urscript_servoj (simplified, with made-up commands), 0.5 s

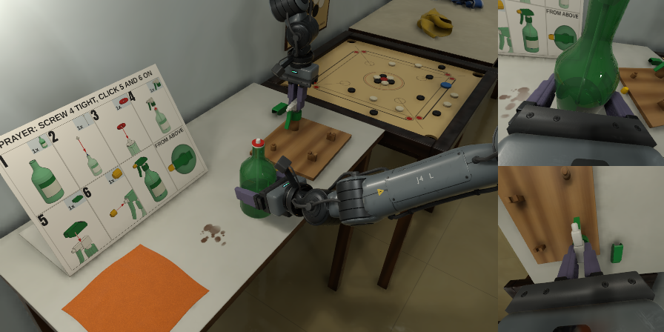R joints 58 51 -106 110 -55 -32 -82, 300 -242 98, 0 0 -100, 69 -72 0, 16. L joints 22 29 -69 65 -4 23 -150, 482 46 69, 47 -81 -34, -87 -50 0, 82. Torso joints 599. Base. Camera 643 749 705, -16 -76 -63, -98 20 0
right: servoj([1.0060, 0.8814, -1.8586, 1.9138, -0.9585, -0.5628, -1.4297])
right: rq_move(211)
left: servoj([0.3916, 0.5030, -1.2039, 1.1279, -0.0624, 0.4016, -2.6102])
left: rq_move(32)
set_torso([0.599])
set_base([0.000, 0.000, 0.0000])

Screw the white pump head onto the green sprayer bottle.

right: servoj([1.1213, 0.8571, -1.8025, 2.0147, -1.1487, -0.5048, -1.3857])
right: rq_move(224)
left: servoj([0.3923, 0.5042, -1.2034, 1.1279, -0.0628, 0.4019, -2.6099])
left: rq_move(44)
